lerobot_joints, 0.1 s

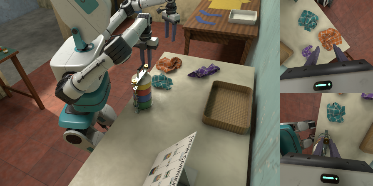R joints 128 -1 -99 82 -51 88 3, 369 72 240, 0 0 -100, 97 -25 0, 24. L joints 125 50 -110 70 108 -104 -125, 509 393 248, 0 0 -100, -59 81 0, 60. Torso joints 285. Base. Camera 455 -850 855, -11 74 -66, 99 9 -6
{"right_j1.pos": 128.4, "right_j2.pos": -0.6, "right_j3.pos": -99.3, "right_j4.pos": 82.0, "right_j5.pos": -50.6, "right_j6.pos": 87.5, "right_j7.pos": 2.9, "right_grip.pos": 19, "left_j1.pos": 124.9, "left_j2.pos": 50.3, "left_j3.pos": -109.9, "left_j4.pos": 70.4, "left_j5.pos": 108.0, "left_j6.pos": -104.2, "left_j7.pos": -125.1, "left_grip.pos": 47, "t1.pos": 285.3, "forward.pos": 0.0, "left.pos": 0.0, "turn_left.pos": 0.0}

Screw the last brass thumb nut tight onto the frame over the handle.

{"right_j1.pos": 131.4, "right_j2.pos": -1.1, "right_j3.pos": -102.9, "right_j4.pos": 82.1, "right_j5.pos": -46.9, "right_j6.pos": 85.1, "right_j7.pos": 25.4, "right_grip.pos": 0, "left_j1.pos": 124.9, "left_j2.pos": 50.3, "left_j3.pos": -109.9, "left_j4.pos": 70.4, "left_j5.pos": 108.0, "left_j6.pos": -104.2, "left_j7.pos": -125.1, "left_grip.pos": 47, "t1.pos": 285.2, "forward.pos": 0.0, "left.pos": -0.1, "turn_left.pos": 0.0}
